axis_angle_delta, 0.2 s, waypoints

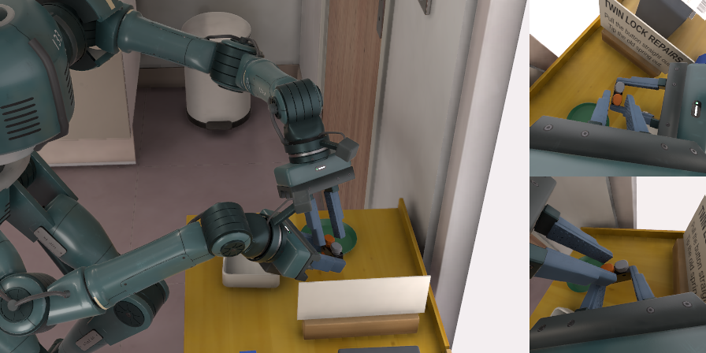R 649 -12 57, 50 65 -57, 80 -61 0, 41. L 643 1 89, 41 -29 -87, -58 -82 0, 25. Base. Camera 954 -911 920, -33 73 -60, 91 42 1

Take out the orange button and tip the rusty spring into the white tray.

right position: 0.0 0.0 0.0; gripper: 3.1
left position: 0.0 0.0 -0.2
base: 0.0 0.0 0.0
